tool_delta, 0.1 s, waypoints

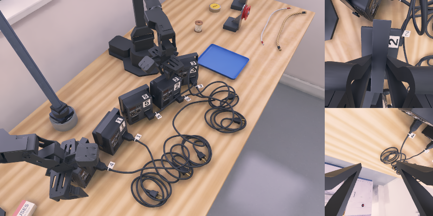R -199 711 323, 41 91 1, -3 0 100, 66. L 14 786 795, 1 100 1, 68 0 -73, 18. Camera 928, 0 78 63, 100 0 0

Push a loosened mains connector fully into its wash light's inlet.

R500500500500500499500 L500499501500500495490
